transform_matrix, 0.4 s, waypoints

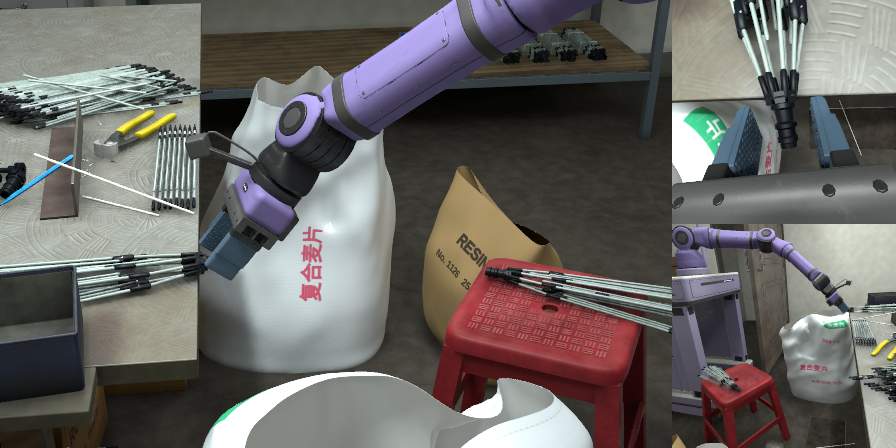R 1122 -48 725, 64 8 -77, 12 -99 0, 46. Camera 1104 1005 1299, -10 -88 -46, -99 12 0
matrix: 0.763 0.120 0.635 1.122 0.092 -0.993 0.078 -0.048 0.640 -0.001 -0.769 0.725; gripper: 0.046

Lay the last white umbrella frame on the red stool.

matrix: 0.761 0.120 0.637 1.122 0.091 -0.993 0.079 -0.049 0.642 -0.003 -0.767 0.725; gripper: 0.008
